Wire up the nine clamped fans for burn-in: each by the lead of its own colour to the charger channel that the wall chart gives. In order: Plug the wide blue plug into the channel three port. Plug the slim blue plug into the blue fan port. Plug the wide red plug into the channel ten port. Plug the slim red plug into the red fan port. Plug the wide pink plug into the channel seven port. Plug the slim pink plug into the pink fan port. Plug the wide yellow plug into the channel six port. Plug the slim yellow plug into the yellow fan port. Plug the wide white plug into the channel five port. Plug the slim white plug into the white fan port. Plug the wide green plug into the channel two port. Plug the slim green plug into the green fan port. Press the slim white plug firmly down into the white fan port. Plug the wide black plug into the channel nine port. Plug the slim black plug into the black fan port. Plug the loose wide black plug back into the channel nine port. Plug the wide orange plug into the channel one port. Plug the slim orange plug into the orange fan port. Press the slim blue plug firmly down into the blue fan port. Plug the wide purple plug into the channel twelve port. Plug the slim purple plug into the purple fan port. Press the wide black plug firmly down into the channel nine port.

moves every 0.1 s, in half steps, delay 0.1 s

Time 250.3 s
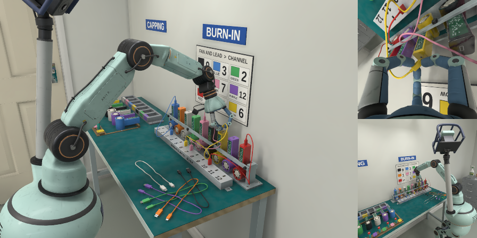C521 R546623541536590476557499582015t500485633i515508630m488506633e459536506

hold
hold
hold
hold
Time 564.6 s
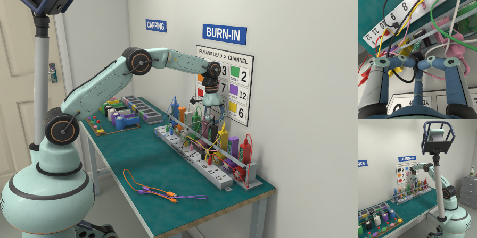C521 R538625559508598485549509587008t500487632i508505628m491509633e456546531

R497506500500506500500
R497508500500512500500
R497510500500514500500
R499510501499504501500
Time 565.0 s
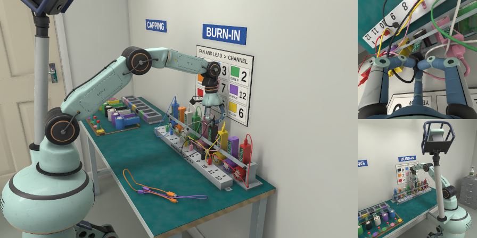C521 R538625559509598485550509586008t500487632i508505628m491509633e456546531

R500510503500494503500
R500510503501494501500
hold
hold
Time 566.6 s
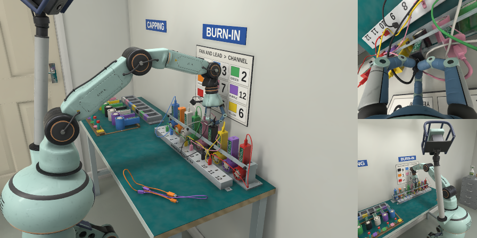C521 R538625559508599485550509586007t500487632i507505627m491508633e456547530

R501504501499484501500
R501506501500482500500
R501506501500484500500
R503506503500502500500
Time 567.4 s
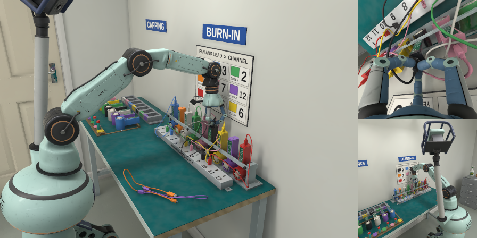C521 R538625559507598484554510584007t500487632i507505627m491508633e457547531

R499506501500518500500
R497506500500504500500
R496506498500490500500
R496506498500478500500
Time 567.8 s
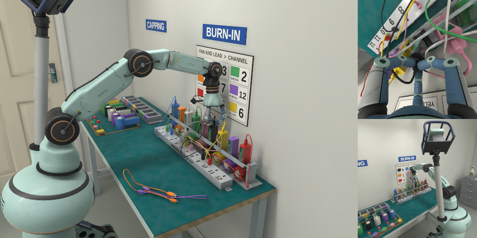C521 R538625559506598484561509579007t500487632i507505627m491508633e457548531

R497506500500470500500
R497506500501468501500
R497506500501472501500
R499506501499492501500
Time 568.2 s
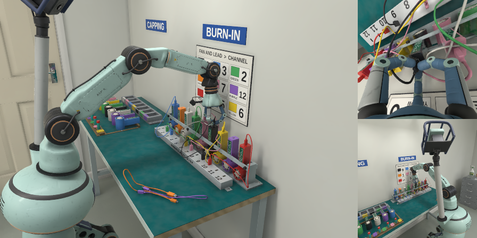C521 R538625559509599486545509589007t500487632i507505627m490508633e456546530

R500506503499512501500
R501508501500522500500
R501510501500522500500
R500510503500510500500
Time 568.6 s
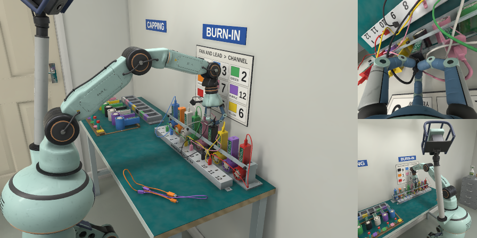C521 R538625558509598485550509586007t500487632i507505627m490508633e456546530

R500510503500498500500
hold
hold
R500508503494500500500
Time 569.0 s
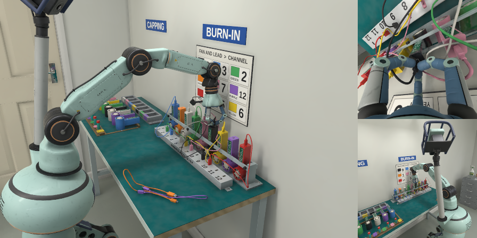C521 R538626558509598485551509586007t500487632i507505627m490508633e456547530

R498506504490498495500
R498506504488496492500
R500506503488494492500
R500506503488502492500
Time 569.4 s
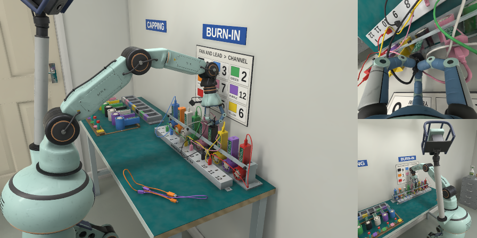C521 R538625559513597478550513586007t500487632i507505627m490508633e455546532

R500508503489512494500
R500508503492506497500
R501508501497496500500
R500508500
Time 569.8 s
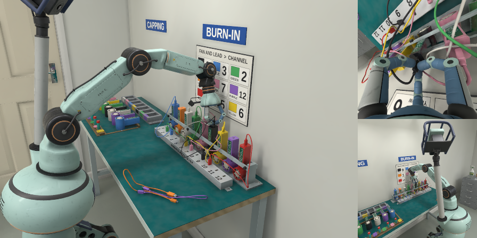C521 R538626559515595471553517583007t500487632i507505627m490508633e455548534

hold
hold
R501508501500496500500t500512493i494496496m515488487
R503506500500494500500t500512492m516488486
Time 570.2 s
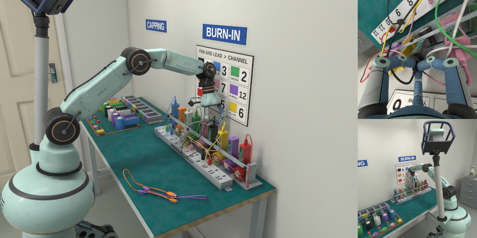C521 R538626559516595472551517584007t500487632i507505627m491508633e455547534

R501508499500504500500t500513492i493495495
R501508499501514501500
R501508499501508501500i493495496
R501510501501494501500
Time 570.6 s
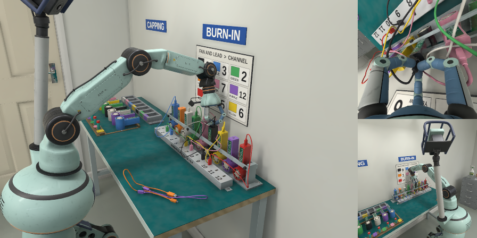C521 R538626558514595472554516582007t500487632i507505627m491508633e455548534

R501510501501488501500
R500510500501488501500
R500512500500496500500
R501512501500506500500
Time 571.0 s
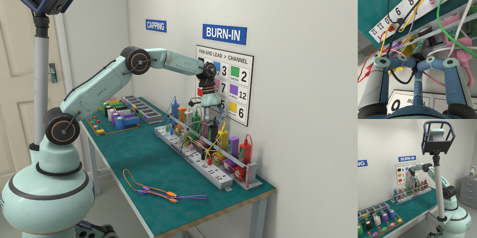C521 R538626558516595474548516586006t500487632i506505626m491508633e455547534

R501512501500508500500
hold
hold
R500512503t500515490i492494494m518487483
Rt500516489i490493493m520486481
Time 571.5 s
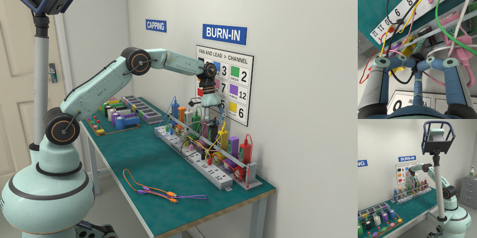C521 R538626558515595473552516584006t500487632i506505626m491508633e455547534

R497512503499496501500
R497514503499492501500
R498514504501498501500i490493493
R498514504501506501500
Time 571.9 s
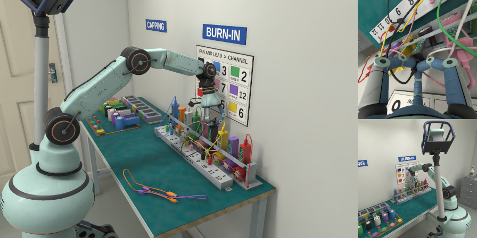C521 R538626558516595473549516586006t500487632i506504626m490508633e455547534

R498516504500508500500
R498516504500506500500
hold
R498512504501496501500
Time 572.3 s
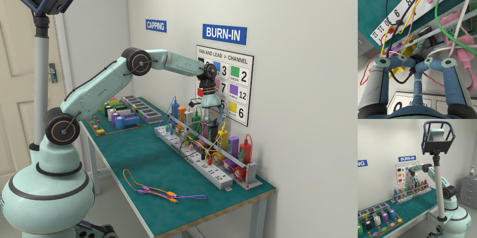C521 R538627558515595472554516583003t500487633i503502623m490508633e455548534

Rt500517488i495497499m521486480
hold
Ri498499502
hold
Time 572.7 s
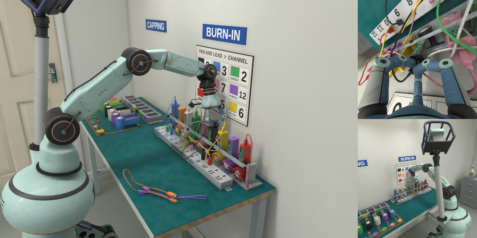C521 R538627558515595473552516584001t500488632i499500620m491508633e455547534

Rt500517488i498498502m521485480
hold
hold
hold
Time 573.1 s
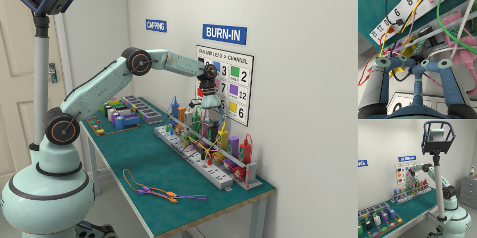C521 R538627558515595473552516584002t500488632i497499620m491508633e455547534

hold
hold
hold
hold
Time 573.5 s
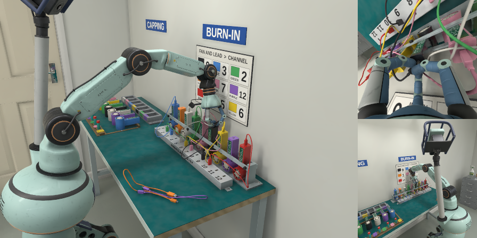C521 R538627558515595473552516584003t500488632i497498620m491508633e455547534

R498506507
R500504506t500516489i501500503m520485482
Rt500515490i502501504m518486484
Rt500514492i503502505m517487486
hold
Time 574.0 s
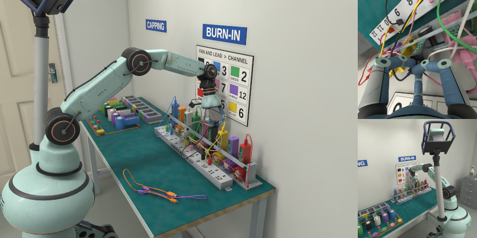C521 R538627558515595473552516584002t500488633i497498620m492508633e455547534

Rt500513492i504502505m516487487
hold
Ri503501505m515487487
R497506506t500512492i503501505m514487488
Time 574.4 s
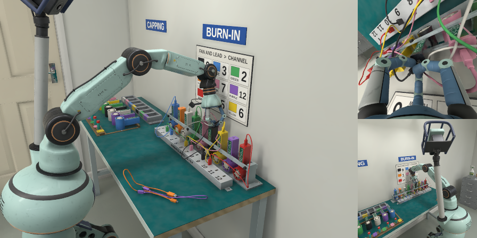C521 R538627558515595473552516584001t500488633i499500621m492509634e455547534

R498504504i503502505m514488488
R499502501t500511493i504502505m513488489
hold
R499502501
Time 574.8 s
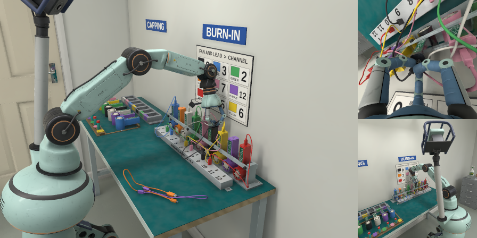C521 R538627558515595473552516584000t500488633i499500622m492509634e455547533

R497502500m512488489
hold
hold
Rt500510494i502501504m512488490
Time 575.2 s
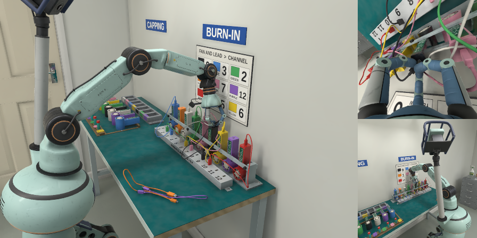C521 R538627557515595473552516584001t500489633i501501623m492510634e455547533

hold
R497500503
hold
hold
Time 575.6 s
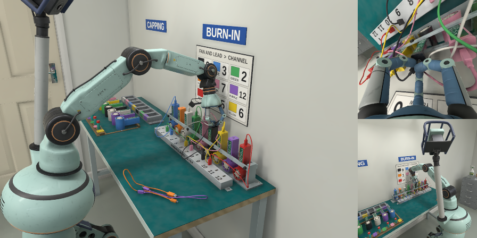C521 R538626557515595473552516584001t500489634i501501624m492510635e455547533

hold
R500502503
R500500503
hold
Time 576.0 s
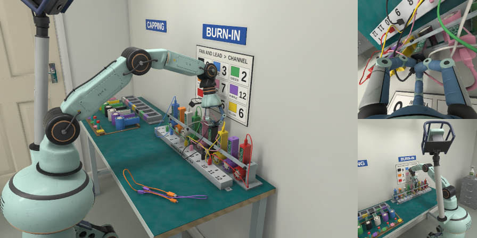C521 R538626558515595473552516584002t500489634i501501624m492510635e455547533

R499498501
hold
hold
hold
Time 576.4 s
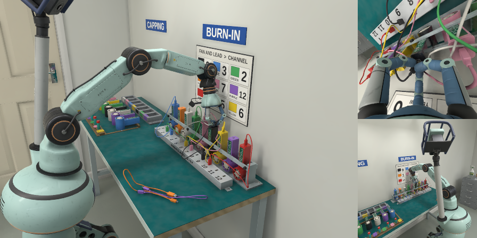C521 R538626558515595473552516584002t500489634i502502624m492510635e455547533

R499500501m511488489
R498502504500498500500t500509493i502501503m510488490
R498502504500496500500t500509494m510489491
R497502503500494500500i503501503
R496502504500502500500t500509494
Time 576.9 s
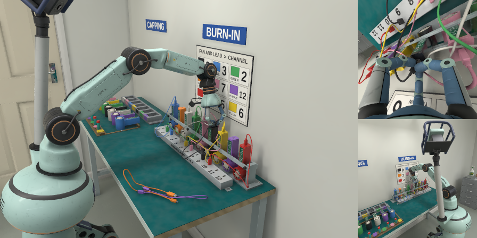C521 R538626558515595474550516585002t500488634i502502625m492510635e455547533

R497502506500510500500t500508494
R497502506
R497502506499498501500m509490491
Ri500500501m509490492
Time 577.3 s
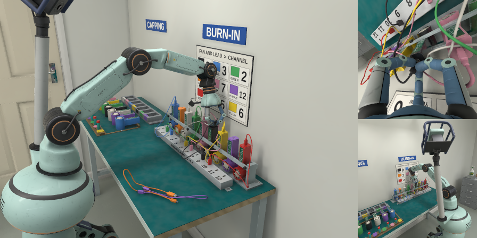C521 R538626558514595473553516583004t500488634i504503626m492510635e455547534

R498502504500498500500
Rm510491492
hold
hold
R498504504
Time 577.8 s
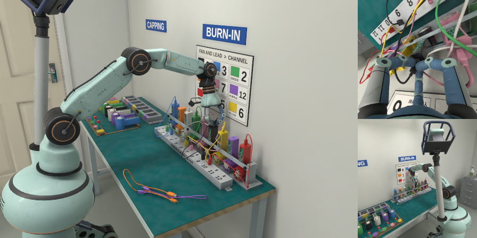C521 R538626558515595473552516584004t500488634i504503626m492510635e455547534

R497504506
R495504507500496500500t500508495i499499500m509492493
R495504507500494500500i502501503m509490492
R495504507500502500500
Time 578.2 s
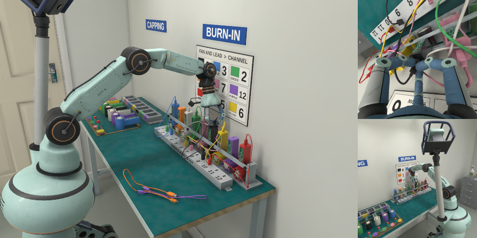C521 R538626559515595473550516585004t500487634i504503626m492510635e455547534

R498504507500510500500
R500504506501506501500
R498504504501496501500
R499504501500492500500
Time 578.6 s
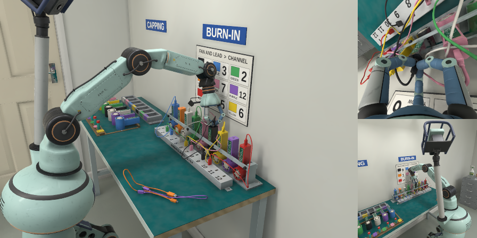C521 R537626559514595473553516584006t500487635i506503629m492510635e455547534

R500504500500492500500
R500504500500498500500
R500504500500504500500
hold
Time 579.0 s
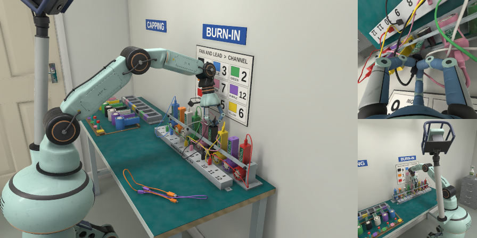C521 R537626559515595473550516585006t500487635i506504629m493510635e454546534

R500504500500502500500
hold
hold
hold
R500504500500498500500t500511493i496498497m511488490
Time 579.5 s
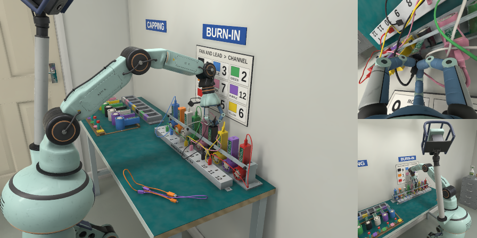C521 R537626559515595473551516584006t500487635i506504629m493510635e455547534

R500504500500494500500t500512492i495497496m512487488
R500504500500490500500m513487488
R501504501501492501500
R501504501501504501500
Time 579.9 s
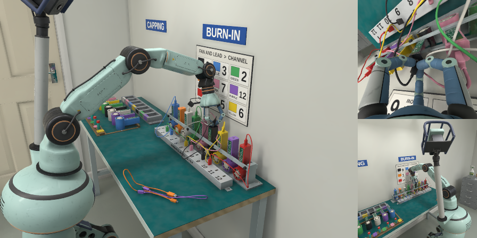C521 R538626559517595473547516587006t500487634i506503629m493510635e454546534

R500506503500516500500
R500506503500518500500
R499506501500512500500
R499506501500498500500
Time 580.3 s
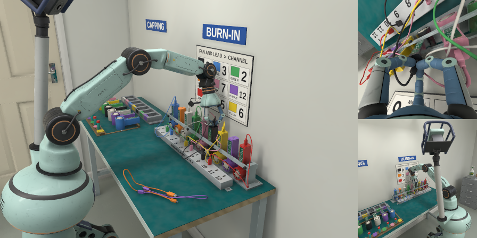C521 R537626559514595473554516583005t500487635i506503628m494510634e455548534

R499506501499484501500
hold
R501506501500500500500
hold
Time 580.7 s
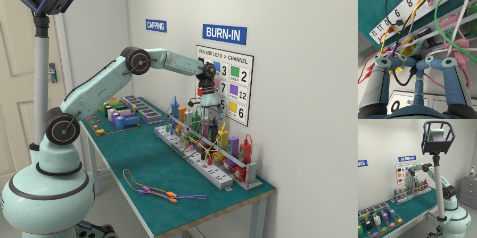C521 R537626559515595473550516585004t500487634i506503628m494510634e455547534

R501506501500502500500
hold
hold
R500506503500504500500
R500504503501510499500
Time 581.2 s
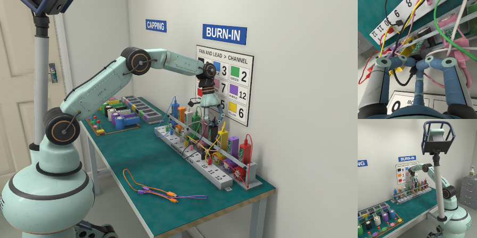C521 R537626559515595473551516584004t500487634i506503628m495509634e455547534

R500504503502516496500
R500504503502520496500
R500504503502522496500
R503504503502524496500
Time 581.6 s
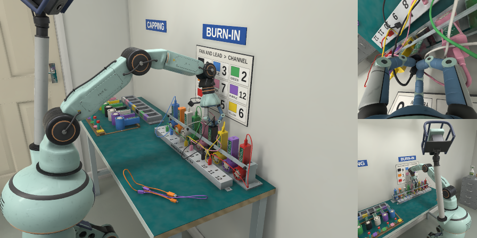C521 R537626559514595472560514579004t500487635i506503628m495509634e455548534

R501504504503524494500
R501504504503524494500
R501504504502522496500
R503506503500518497500
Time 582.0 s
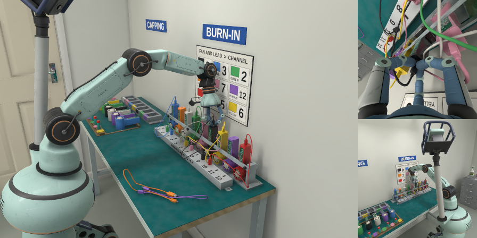C521 R537626559513595472573510567004t500487635i506503628m495509634e456549535

R501504501499508499500
R500504500500498500500
hold
hold
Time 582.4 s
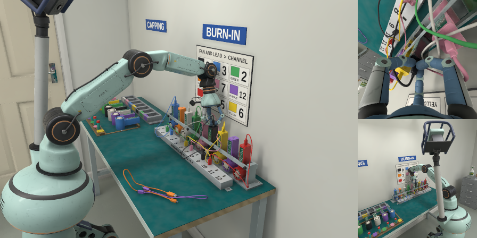C521 R537626560512595471577509563004t500488634i506502628m495510634e456550535

R503506500500506500500
R504506502500508500500
R503506500500500500500
R501506499500490500500
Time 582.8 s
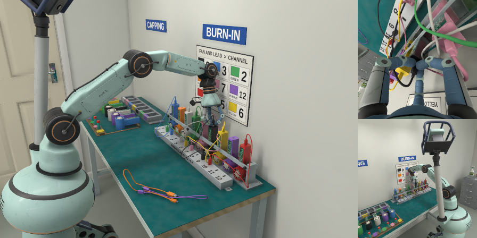C521 R537627560512595471579509561004t500488634i506502628m495510633e456550535

R500506500499488501500
R500508500499490501500
R500508500500504500500
R501508499500514500500
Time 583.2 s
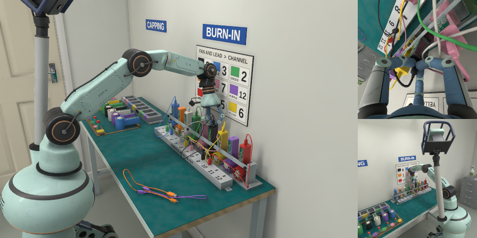C521 R537627560514595471574510566004t500488634i506502628m495510634e456549535

hold
R503508500501498501500
hold
hold
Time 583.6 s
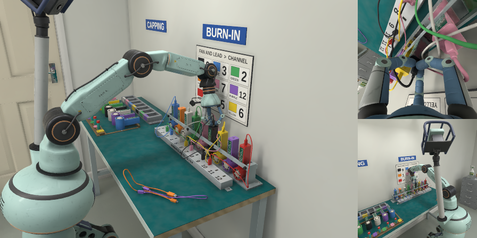C521 R537627560512595471577509563004t500488634i506502628m495510633e456550535

hold
R501508499500508497500t500513492i494498496m512486488
R501508499500516497500t500513491i493497495m513486487
R501510499501516499500t500514491
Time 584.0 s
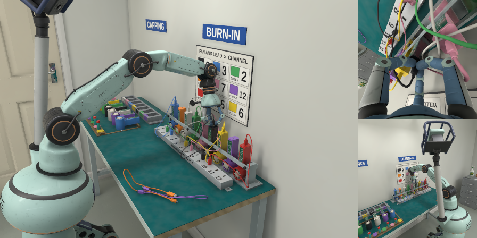C521 R537627560512595471578509562004t500488634i506502628m495510633e456550535

hold
R501510499499494501500i493497496
R501510499498482504500
R501510499498480504500
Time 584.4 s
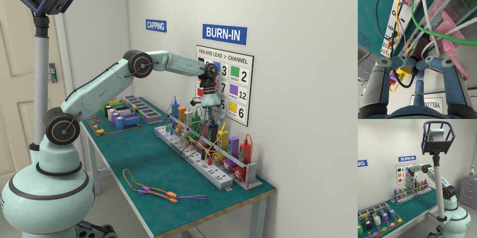C521 R537627560512595471581508558004t500489633i506503627m495510633e456550535

R500510497499486501500
R501512499500498500500
R503512500500510500500
R504512499500510500500
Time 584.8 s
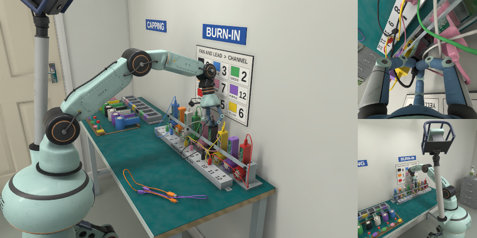C521 R537627560514595471575509565004t500489633i506502628m495510633e456549535

hold
hold
R503510497
R502512496499498501500
R502512496499494501500
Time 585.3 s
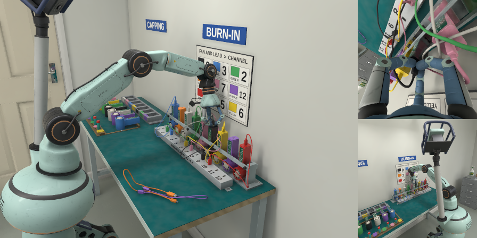C521 R537627560513595471578509562004t500489633i506502628m496510633e456550535

R502512496501492501500
R502512496501496501500
R502512496499502501500
hold
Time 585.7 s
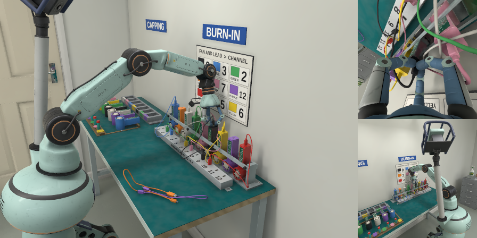C521 R537627559514595472575509566004t500489633i506503628m496511633e455548535

hold
R502510496
R502506496
R503504497
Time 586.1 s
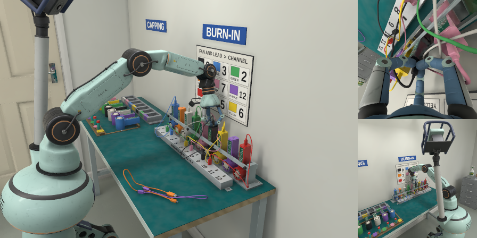C521 R537627559513595471576509565004t500489633i506503628m496511633e456549535

R503502497
hold
R501502499
hold
